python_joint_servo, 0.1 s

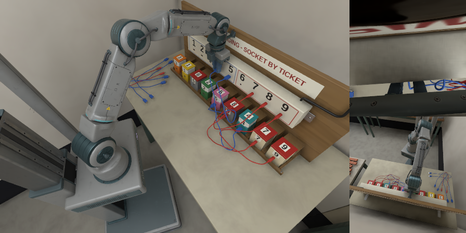R joints -39 42 -23 71 16 65 -2, 631 276 198, 9 3 -100, 31 -95 0, 16. Torso joints 494. Base. Camera 314 -368 784, 7 60 -80, 96 -25 -10
arm.servo_j([-0.681, 0.731, -0.397, 1.236, 0.279, 1.138, -0.036])
arm.gripper.move(0.016)
torso.move(0.494)
base.move(0.000, 0.000, 0.000)

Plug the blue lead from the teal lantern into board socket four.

arm.servo_j([-0.679, 0.734, -0.396, 1.227, 0.279, 1.146, -0.036])
arm.gripper.move(0.027)
